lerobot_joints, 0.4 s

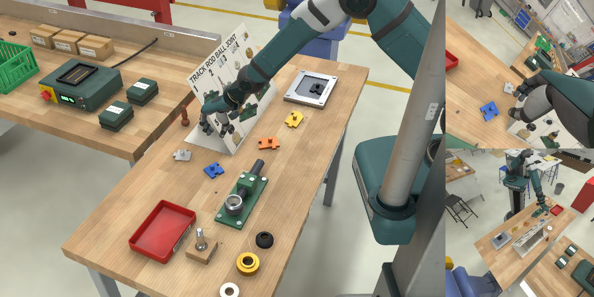R joints -60 43 100 0 0, 350 539 162, -1 -1 -100, 50 87 -1, 25, tips 15 27 124, 24 66 125, 7 66 125. Torso joints 778. Base. Camera -614 478 961, 74 3 -67, 1 -100 -4
{"j1.pos": -60.3, "j2.pos": 43.1, "j3.pos": 100.3, "j4.pos": 0.0, "j5.pos": 0.3, "grip.pos": 26, "thumb_x.pos": 15.0, "thumb_y.pos": 26.8, "thumb_z.pos": 124.0, "index_x.pos": 24.2, "index_y.pos": 66.2, "index_z.pos": 125.1, "middle_x.pos": 6.8, "middle_y.pos": 66.3, "middle_z.pos": 124.8, "t1.pos": 777.7, "forward.pos": 0.0, "left.pos": 0.0, "turn_left.pos": 0.0}

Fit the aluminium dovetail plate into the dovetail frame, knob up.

{"j1.pos": -60.6, "j2.pos": 56.0, "j3.pos": 75.6, "j4.pos": 11.6, "j5.pos": -0.1, "grip.pos": 26, "thumb_x.pos": 15.1, "thumb_y.pos": 26.6, "thumb_z.pos": 124.0, "index_x.pos": 24.2, "index_y.pos": 66.3, "index_z.pos": 125.1, "middle_x.pos": 6.8, "middle_y.pos": 66.4, "middle_z.pos": 124.7, "t1.pos": 777.6, "forward.pos": 0.0, "left.pos": 0.0, "turn_left.pos": 0.0}
